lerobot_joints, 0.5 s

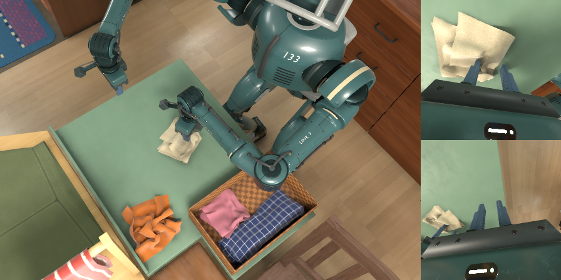R joints 108 45 -106 86 -77 88 40, 518 -257 112, 0 0 -100, 0 -100 0, 25. L joints 82 10 -89 97 83 -91 19, 393 -34 15, 0 0 -100, -92 -38 0, 43. Torso joints 247. Base. Camera 734 437 1212, -28 -31 -91, -79 61 4
{"right_j1.pos": 107.7, "right_j2.pos": 44.6, "right_j3.pos": -105.9, "right_j4.pos": 86.1, "right_j5.pos": -77.3, "right_j6.pos": 87.8, "right_j7.pos": 39.8, "right_grip.pos": 23, "left_j1.pos": 82.2, "left_j2.pos": 10.4, "left_j3.pos": -88.5, "left_j4.pos": 97.1, "left_j5.pos": 82.6, "left_j6.pos": -90.7, "left_j7.pos": 18.9, "left_grip.pos": 40, "t1.pos": 246.6, "forward.pos": 0.0, "left.pos": 0.0, "turn_left.pos": 0.0}

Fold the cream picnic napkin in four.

{"right_j1.pos": 107.7, "right_j2.pos": 44.6, "right_j3.pos": -105.9, "right_j4.pos": 86.2, "right_j5.pos": -77.3, "right_j6.pos": 87.8, "right_j7.pos": 39.8, "right_grip.pos": 23, "left_j1.pos": 84.1, "left_j2.pos": 10.7, "left_j3.pos": -86.4, "left_j4.pos": 97.5, "left_j5.pos": 84.9, "left_j6.pos": -92.9, "left_j7.pos": 18.9, "left_grip.pos": 40, "t1.pos": 246.6, "forward.pos": 0.0, "left.pos": 0.0, "turn_left.pos": 0.0}
